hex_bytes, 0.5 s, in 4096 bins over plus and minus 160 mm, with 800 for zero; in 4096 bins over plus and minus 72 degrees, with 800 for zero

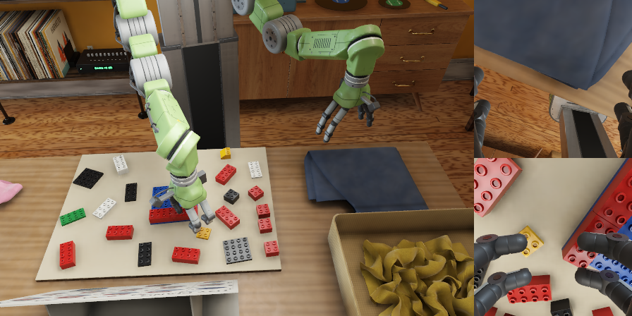R -133 765 559, 0 100 1, -62 -1 79, 41, tips 18 -29 130, 18 28 131, -18 28 130, -18 -29 131. L 290 681 803, 0 100 0, -90 0 -43, 126, tips 18 74 147, 18 -74 147, -18 -74 147, -18 74 147. Base. Camera 824, -2 71 71, 100 2 0

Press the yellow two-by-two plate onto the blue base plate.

8456348407FB81448AAC8800800800800800800800800800800800800800800800800800800000800800800800800800800800800800800800800800800
